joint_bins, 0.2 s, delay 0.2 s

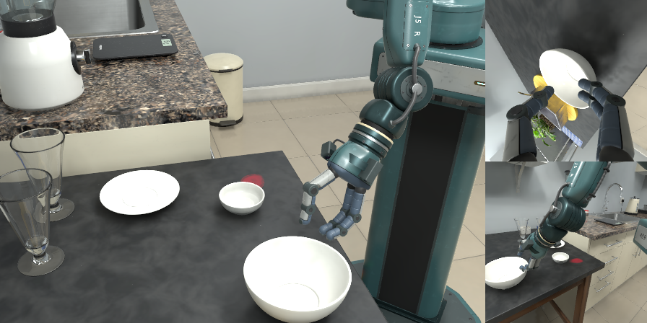R joints 89 -117 58 99 -103 31 -17, 505 -37 109, 63 -23 -74, -55 54 -64, 33, tips 0 -24 122, 10 23 123, -10 23 123. Torso joints 759. Camera 1064 180 565, -73 -45 -51, -53 85 0

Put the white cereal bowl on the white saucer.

122 126 129 127 130 129 128 80 128 128 128 128 128 128 128 128 128 128
